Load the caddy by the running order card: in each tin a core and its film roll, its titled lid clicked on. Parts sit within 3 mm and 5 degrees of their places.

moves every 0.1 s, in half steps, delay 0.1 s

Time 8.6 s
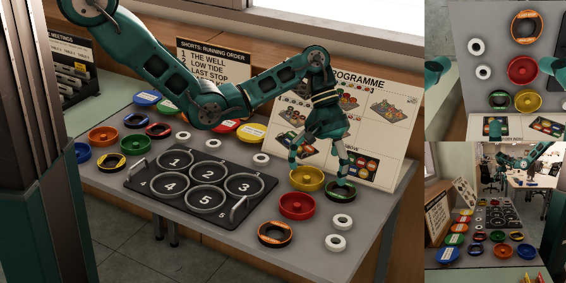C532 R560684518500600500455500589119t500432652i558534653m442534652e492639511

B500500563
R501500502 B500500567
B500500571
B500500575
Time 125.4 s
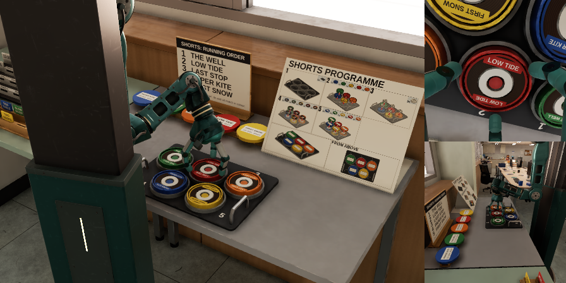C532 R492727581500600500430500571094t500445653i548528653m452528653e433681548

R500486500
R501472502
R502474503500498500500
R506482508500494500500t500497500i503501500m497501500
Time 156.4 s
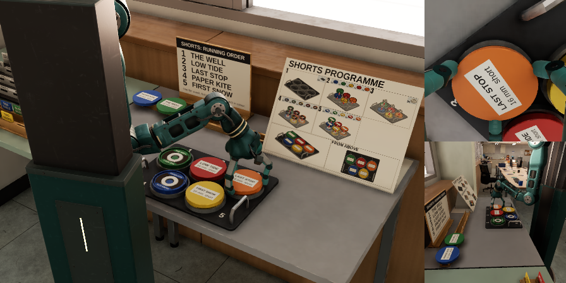C532 R517729565501600500401501512099t500442652i550529652m451528652e437689552

R499512498t500508500i488493500m512493500
R499502498t500499500i500500501m500500501
R500502500t500499500i501501500m499501500
R500502500t500499500i501501500m499501500
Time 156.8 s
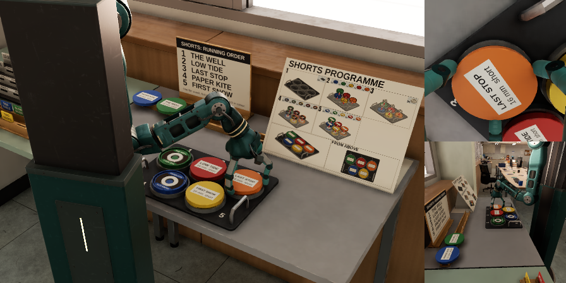C532 R517729564500600500401500513102t500440652i551530652m450529652e437689552

Rt500498500i501501500m499501500
Rt500495500i504502500m495503500
Rt500494500i505503500m494504500
Rt500497500i504502500m495503500
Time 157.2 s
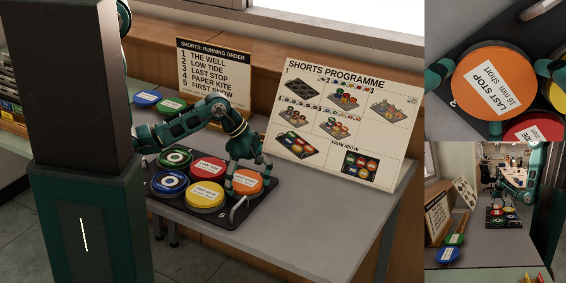C532 R517729564500600500401500513109t500436652i554531652m446531652e437689552

Rm498501500
R500494500t500501500
R500480500
R498468501
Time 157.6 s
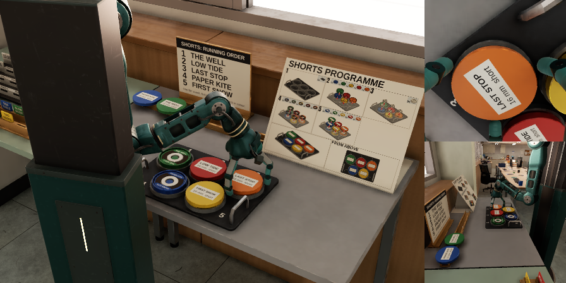C532 R517728564500600500401500513115t500434652i557533652m443533652e437689552

R498464504
R494470512t500499500i501501500m499501500
R487482528
R476492547
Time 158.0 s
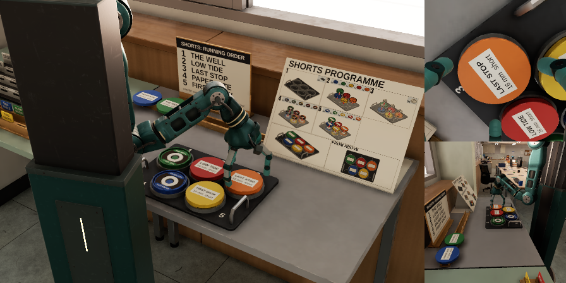C532 R516722566500600500401500513116t500434652i557533652m443533653e439689553

R464494567
R458494585
R450494598
R448494605501502502500
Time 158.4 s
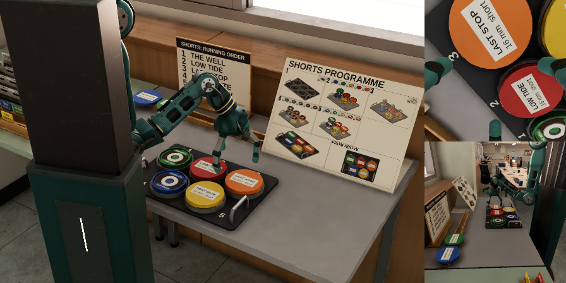C532 R508720582500600499401501513117t500434652i558533652m442533653e438689553

R445494608
R446494609
R446496609
R445498608
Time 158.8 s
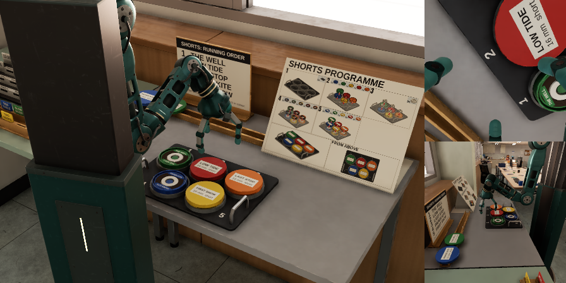C532 R496719606500600499401501513117t500434652i558533652m442533653e442689558

R445498608
R446500609
R446502609
R445502608501502502500
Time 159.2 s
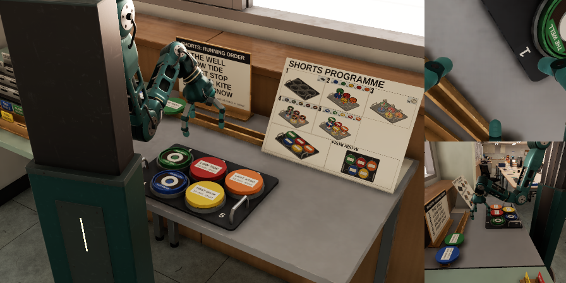C532 R484719629500600499401500514117t500434652i558533652m442533653e446686572

R445502608
R447504606
R447506606
R448508605
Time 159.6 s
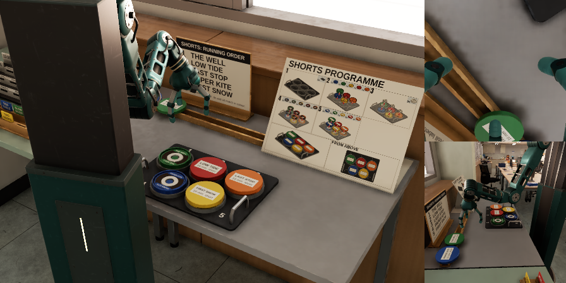C532 R472720652500600499401500515117t500434652i558533652m442533653e445680590

R450510601
R453512591
R460516575
R471516556
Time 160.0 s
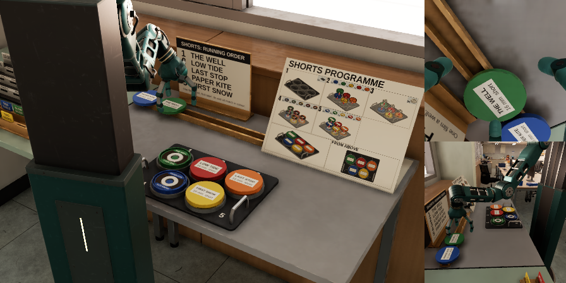C532 R462722674500600499401500515117t500434652i558533652m442533653e441668609

R482512538
R489508522
hold
hold
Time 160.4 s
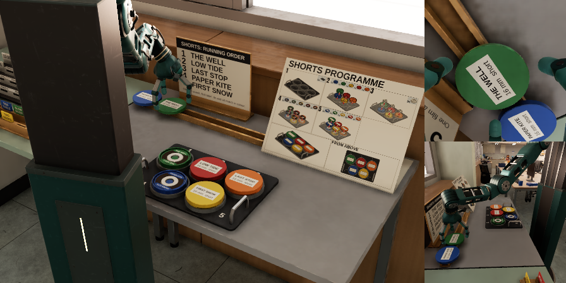C532 R458725681500600499401500514117t500434652i558533652m442533653e439658618

hold
R506514501502502499500
R508526501t500503500i498499500m502499500
R506524501t500509500i493496500m507496500
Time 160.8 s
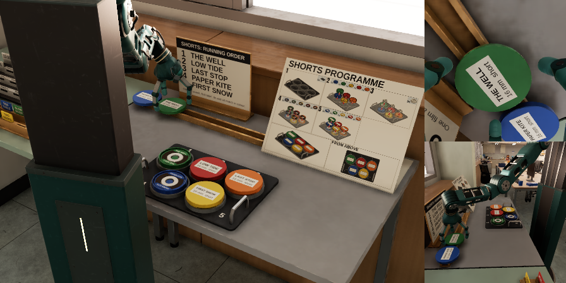C532 R459727681500600500401500515117t500434652i558533652m442533653e439658618

R503516500t500512500i490494500m510494500
R500508500i490494500m510494500
Rt500496500i499500500m501500500
Rt500507500i483490499m516491499
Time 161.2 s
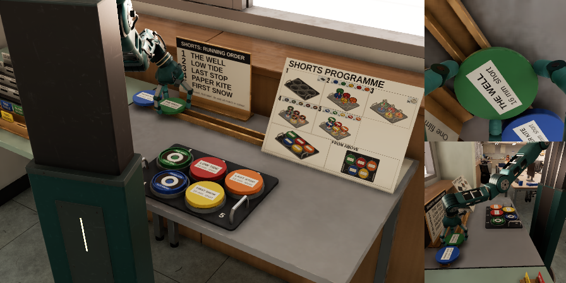C532 R459729681500600500401500515103t500442652i552530652m448530652e440657619

Rt500522498i467481494m533481494
Rt500535494i456474487m544474487
hold
R500498500
R500486500i457474487m541476487
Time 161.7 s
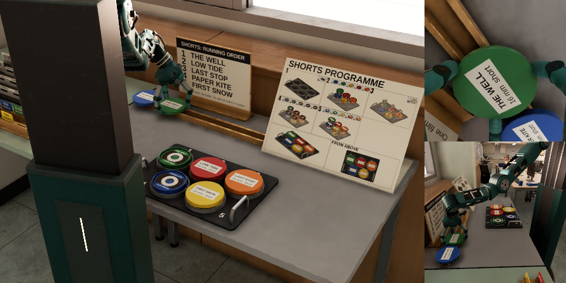C532 R459729681500600500401500515099t500441652i550529652m451528652e440657619

R500472500i457474487m541476488
R501464494i457474487m541475488
R501464489i457474487m541475488
R503476472i457474487m541475488
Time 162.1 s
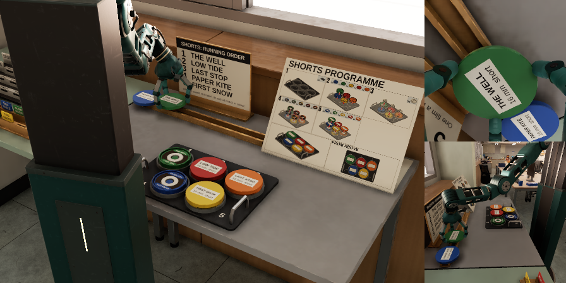C532 R459723680500600501401500515099t500442652i550529652m451528652e440659617

R505492452i458474487m541475488
R507500425i458473487m541475488
R509500406i458473487m541475488
R510500387i458473487m540475488
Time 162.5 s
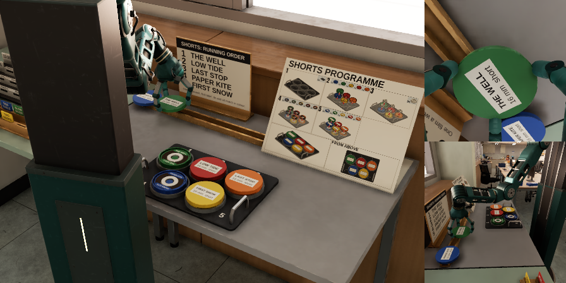C532 R460721668500600501401500515099t500442652i550529652m451528652e440669607

R511500376i458473487m540475488
R510502372497498500500i458473487m540475488
R511502373i458472487m540475488
R511502373i458472487m540474488
